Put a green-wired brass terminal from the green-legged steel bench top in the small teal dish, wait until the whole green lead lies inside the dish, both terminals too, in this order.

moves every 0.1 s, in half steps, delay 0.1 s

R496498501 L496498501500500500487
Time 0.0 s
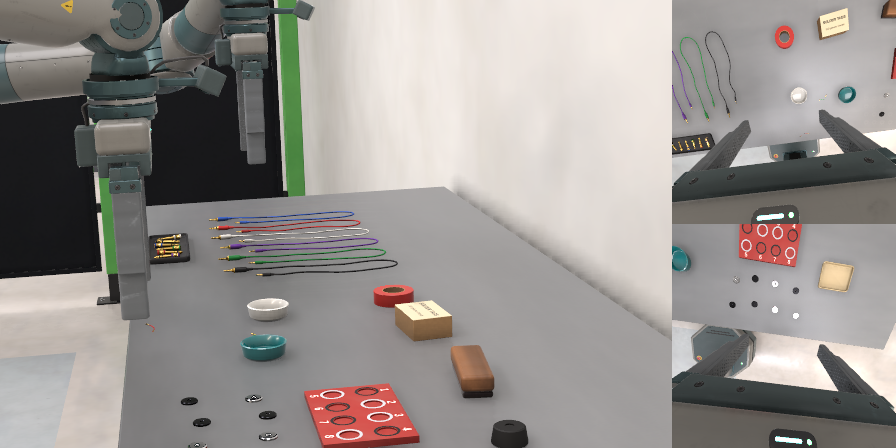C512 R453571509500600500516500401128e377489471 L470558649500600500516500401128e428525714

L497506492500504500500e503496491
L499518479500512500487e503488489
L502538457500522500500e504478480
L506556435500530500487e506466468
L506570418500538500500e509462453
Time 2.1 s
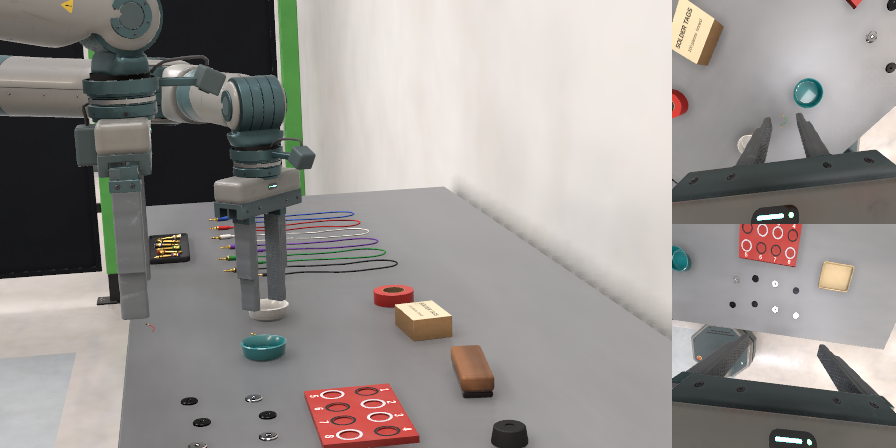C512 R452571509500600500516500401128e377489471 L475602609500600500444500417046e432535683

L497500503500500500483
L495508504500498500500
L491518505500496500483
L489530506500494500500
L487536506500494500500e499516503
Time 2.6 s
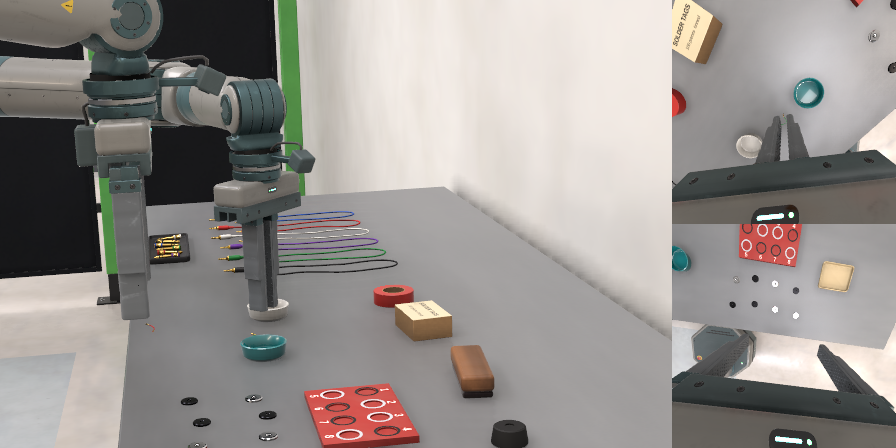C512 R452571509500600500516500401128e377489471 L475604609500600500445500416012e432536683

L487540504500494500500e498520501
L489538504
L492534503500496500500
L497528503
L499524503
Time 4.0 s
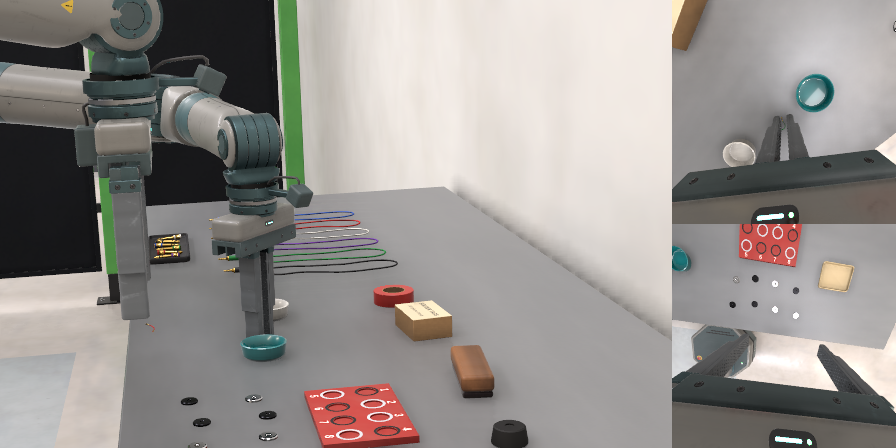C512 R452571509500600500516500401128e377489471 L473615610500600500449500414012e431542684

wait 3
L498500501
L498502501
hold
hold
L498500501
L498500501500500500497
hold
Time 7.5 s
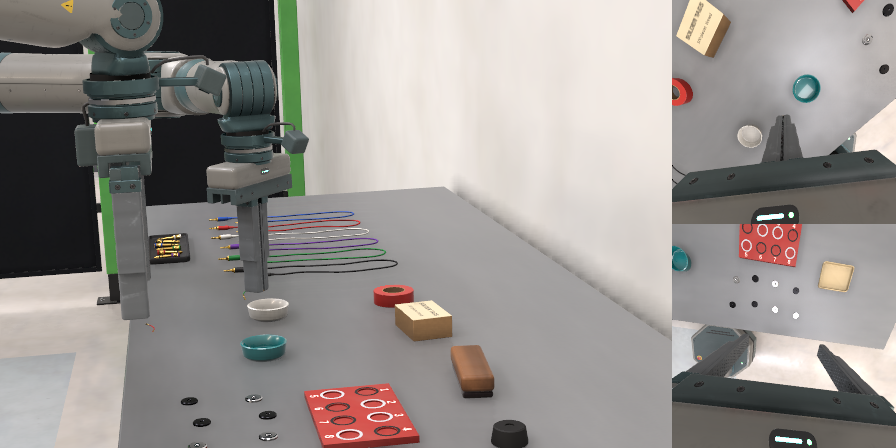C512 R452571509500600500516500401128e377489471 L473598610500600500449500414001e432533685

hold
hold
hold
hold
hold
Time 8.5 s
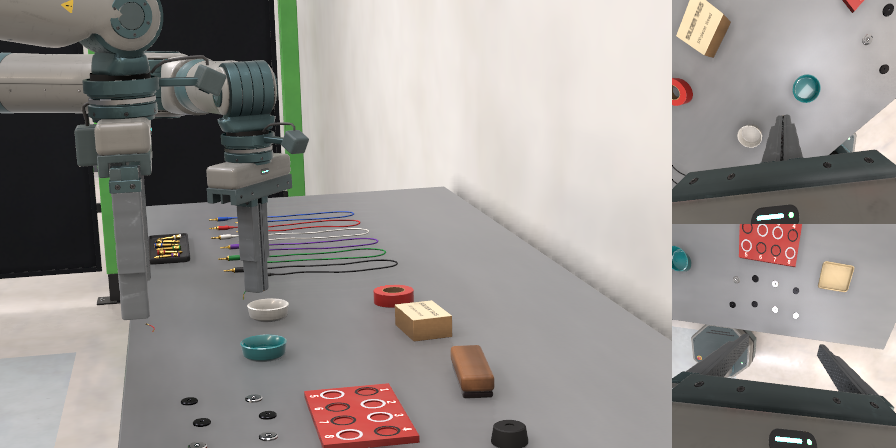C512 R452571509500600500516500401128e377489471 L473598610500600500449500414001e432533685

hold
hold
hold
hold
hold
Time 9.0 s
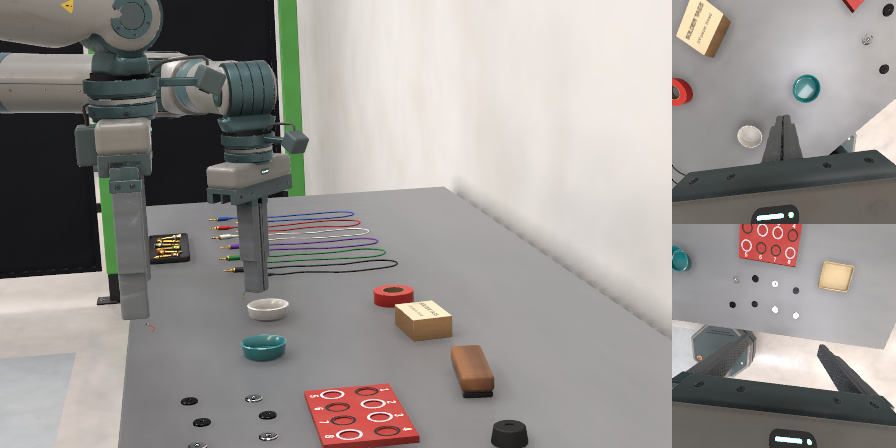C512 R452571509500600500516500401128e377489471 L473598610500600500449500414001e432533685

hold
hold
hold
hold
hold
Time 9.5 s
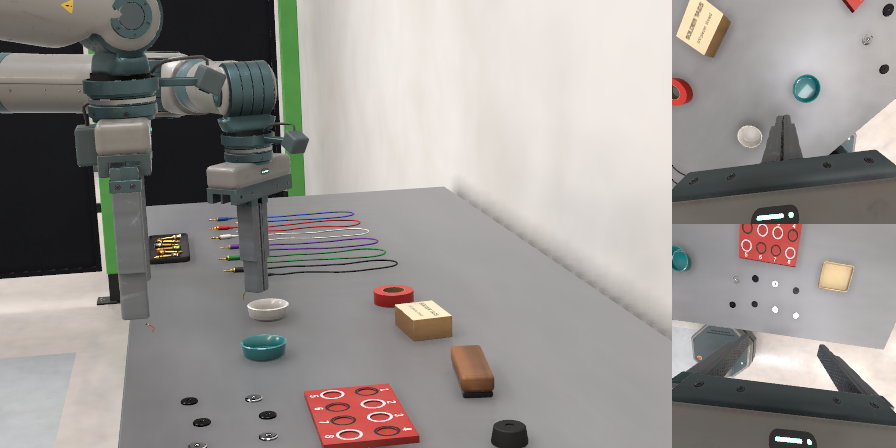C512 R452571509500600500516500401128e377489471 L473598610500600500449500414001e432533685

hold
hold
hold
hold
hold
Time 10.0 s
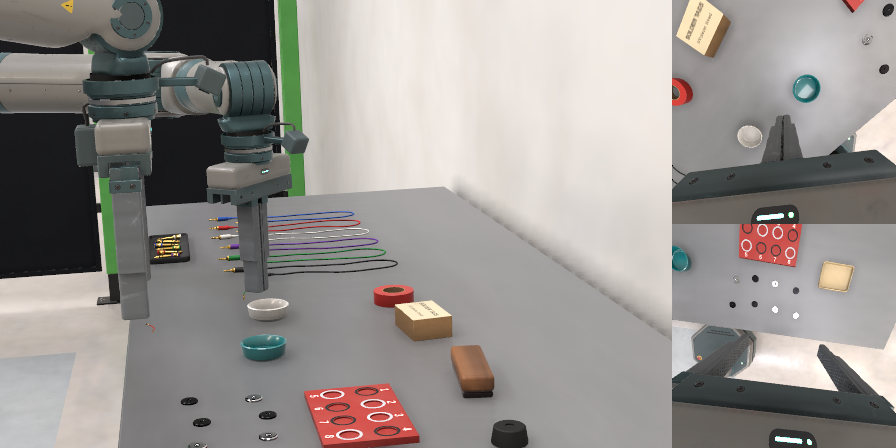C512 R452571509500600500516500401128e377489471 L473598610500600500449500414001e432533685

hold
hold
hold
hold
hold
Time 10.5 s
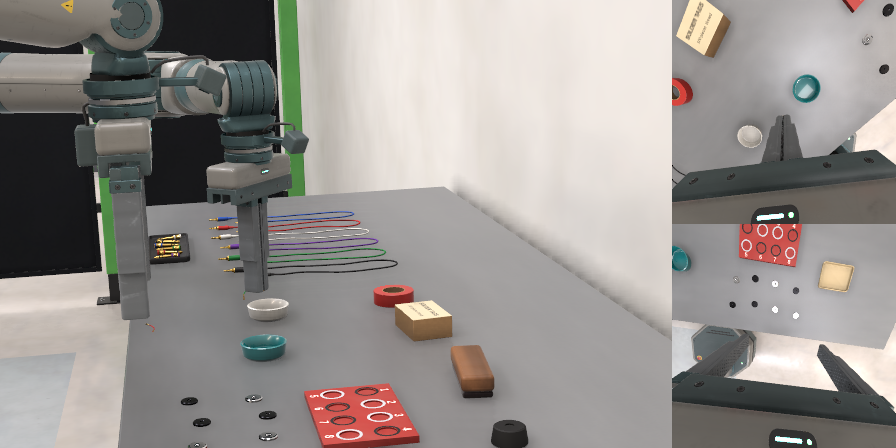C512 R452571509500600500516500401128e377489471 L473598610500600500449500414001e432533685

hold
hold
hold
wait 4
L500494487e500490481
L503490472
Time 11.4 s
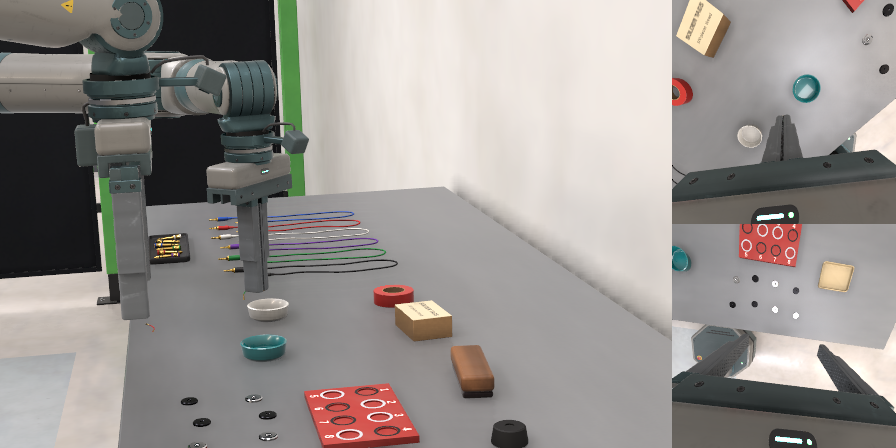C512 R452571509500600500516500401128e377489471 L473598610500600500449500414001e432533685

L508488449
L511488433
L513496426
L512502429
L509508440
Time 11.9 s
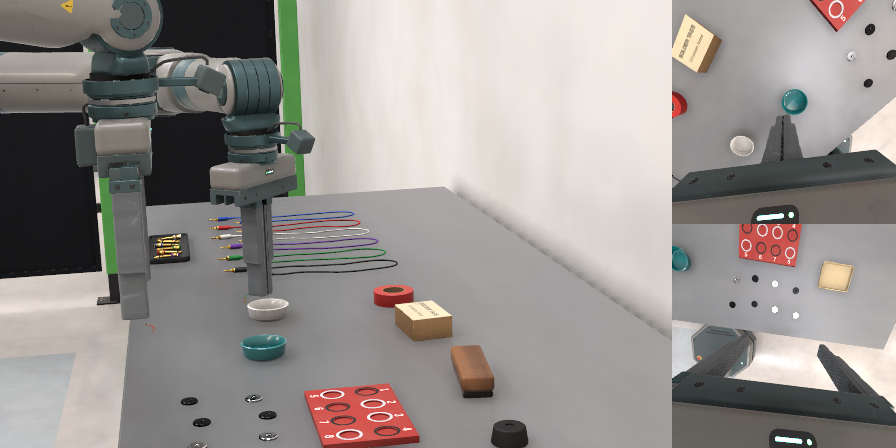C512 R452571508500600500516500401128e377489471 L475596599500600500449500414001e432531674

L508510453
hold
L502504487
hold
hold
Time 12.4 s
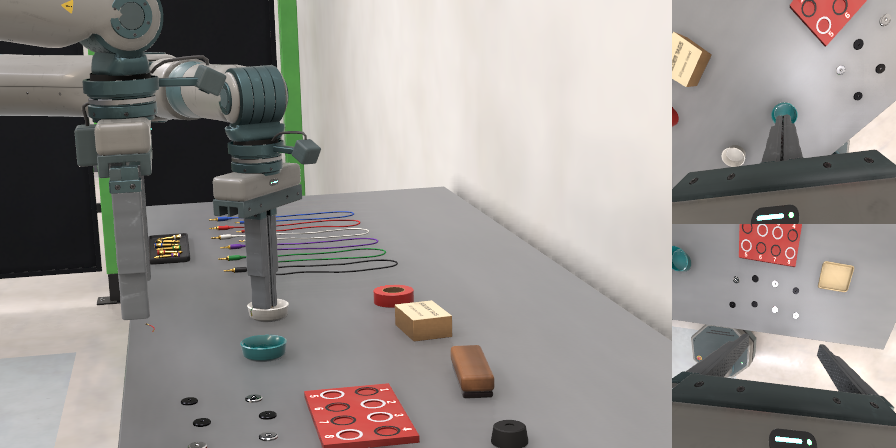C512 R452571509500600500516500401128e377489471 L477598591500600500449500414001e430532663

hold
hold
hold
hold
L496506501
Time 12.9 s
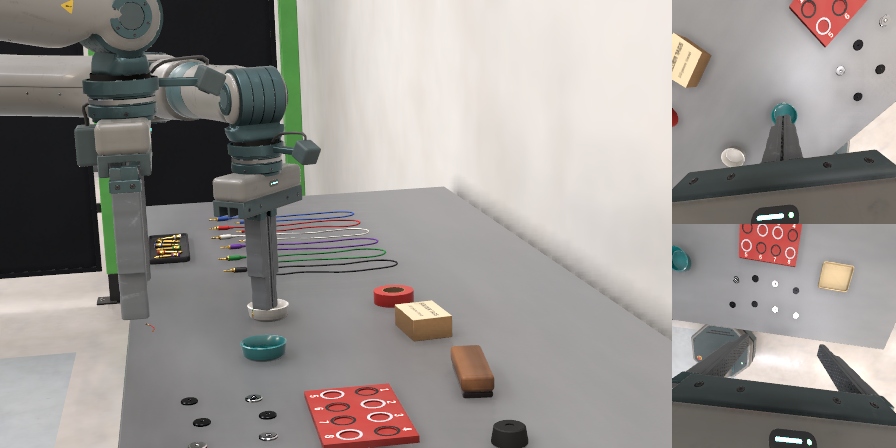C512 R452571509500600500516500401128e377489471 L477598591500600500449500414001e430532663

L498518501
L498532501
L498540501
L496544501
L496546501
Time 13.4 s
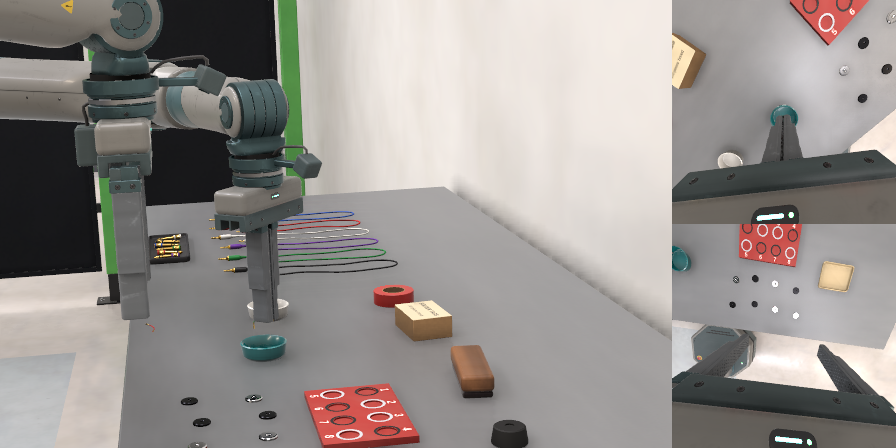C512 R452571509500600500516500401128e377489471 L477603591500600500449500414001e430535663

L496542501e497520486
L495538504
L495530504
L495524504
hold
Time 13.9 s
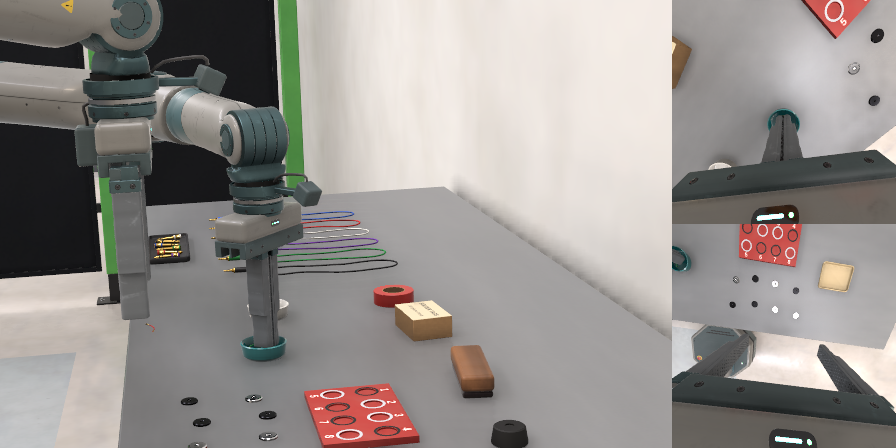C512 R452571509500600500516500401128e377489471 L476611591500600500449500414001e429539663

hold
hold
hold
hold
hold
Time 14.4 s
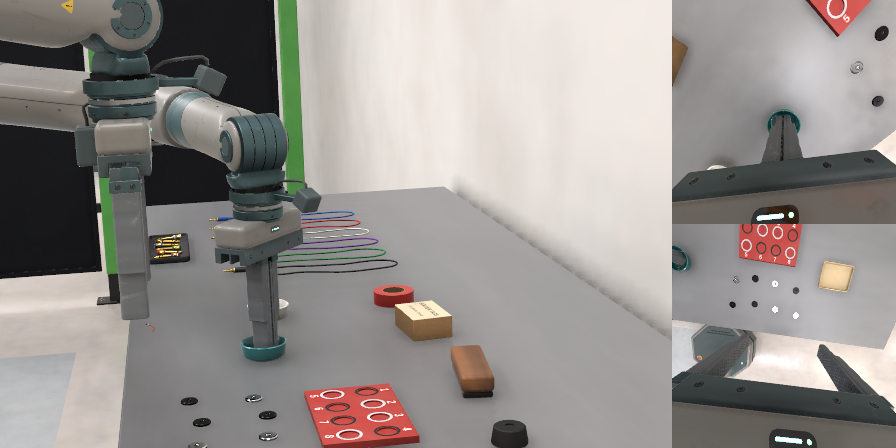C512 R452571509500600500516500401128e377489471 L476613591500600500449500414001e429540663

L496498501500500500506
hold
hold
hold
L499496503
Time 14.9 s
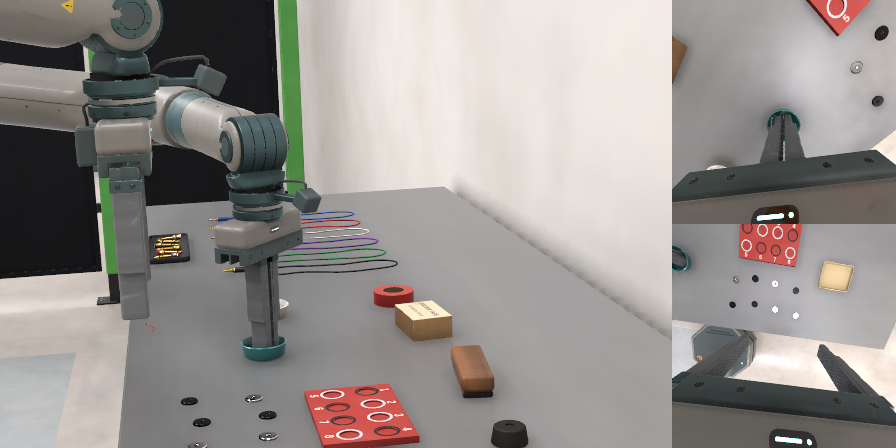C512 R452571509500600500516500401128e377489471 L476613591500600500449500414005e429540663

L499488503
L499474503
L496456501
L496440501
L496422501
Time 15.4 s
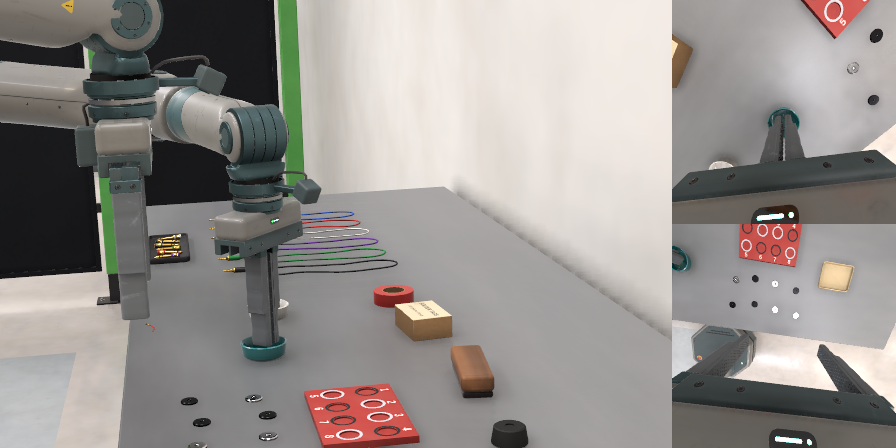C512 R453571509500600500516500401128e377489471 L476609591500600500449500414005e430539663

L498408501500500500540
L497404503500500500540
L497406503500500500540
L497420503500500500522e499450490
L497434503
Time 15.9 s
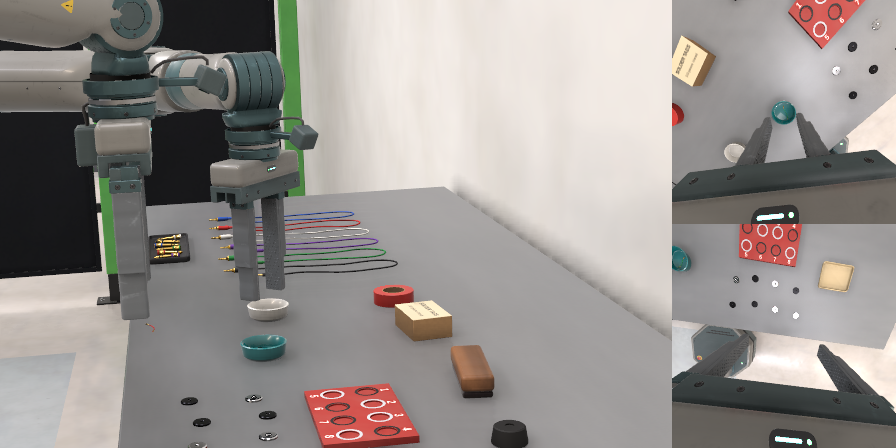C512 R452571509500600500516500401128e377489471 L476592591501600500449500414059e430530663

L498456501
hold
hold
hold
hold
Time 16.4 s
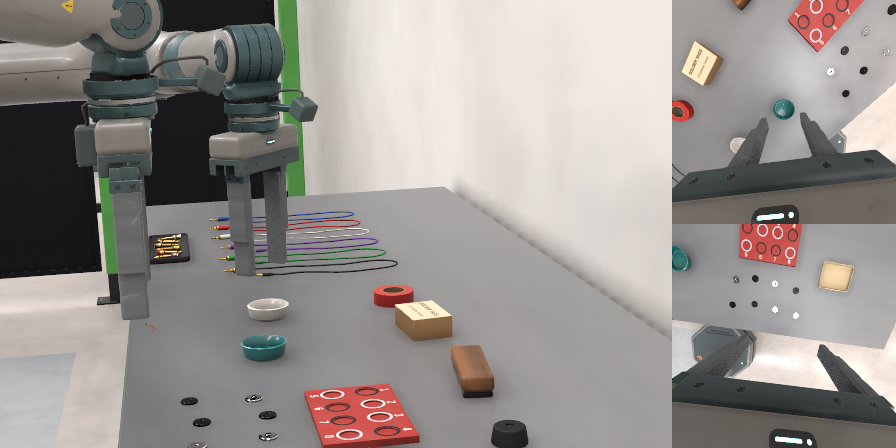C512 R452571509500600500516500401128e377489471 L476585591500600500449500414060e430524663

hold
hold
hold
hold
hold
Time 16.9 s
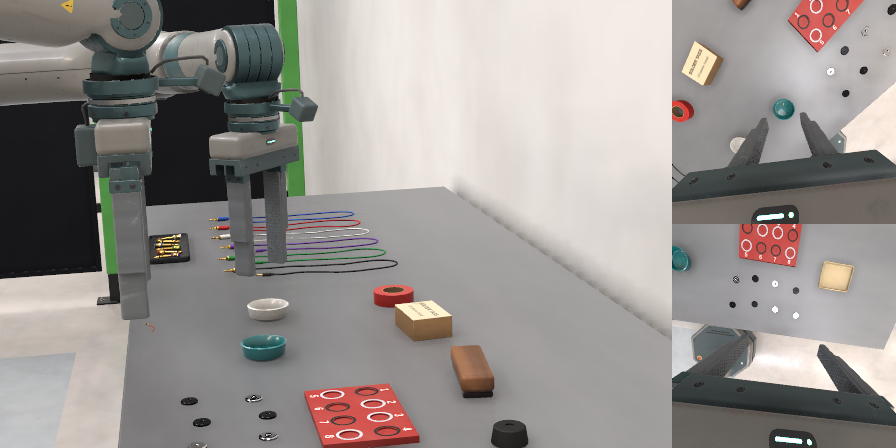C512 R452571509500600500516500401128e377489471 L476585591500600500449500414060e430524663

hold
hold
hold
hold
hold
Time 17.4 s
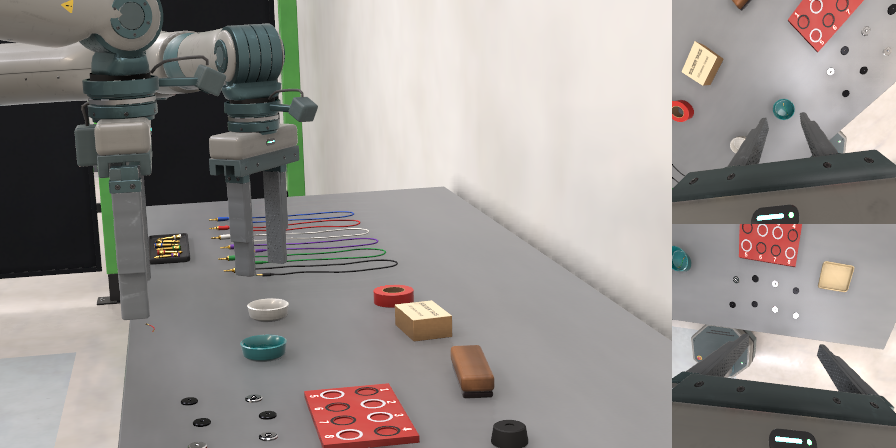C512 R452571509500600500516500401128e377489471 L476585591500600500449500414060e430524663

hold
hold
hold
hold
hold
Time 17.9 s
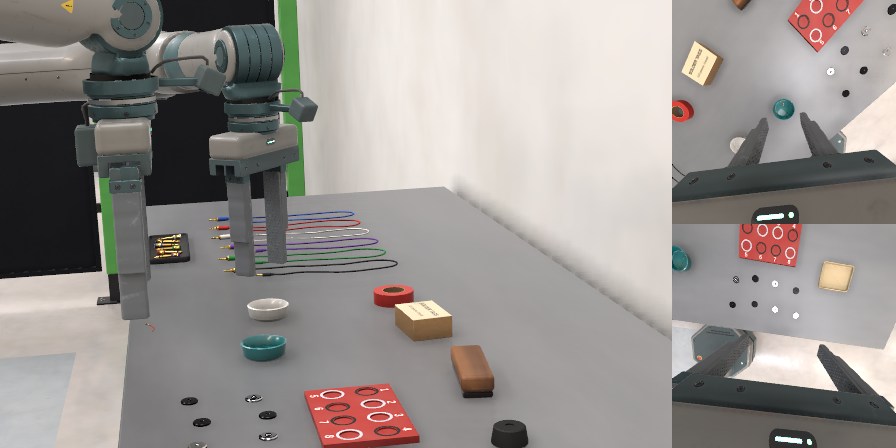C512 R452571509500600500516500401128e377489471 L476585591500600500449500414060e430524663

done
